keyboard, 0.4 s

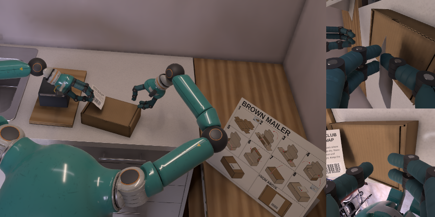R 10 1201 1284, -55 82 16, 78 57 -24, 18, tips 0 -18 145, 12 17 146, -12 17 147. L -187 1195 1276, 85 51 -12, -50 86 8, 0, tips 0 7 145, 12 -7 146, -12 -6 146. Base. Camera 2246, 6 69 72, 100 -9 0

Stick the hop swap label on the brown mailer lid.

R> x1 L> d65 f8 s18 e4
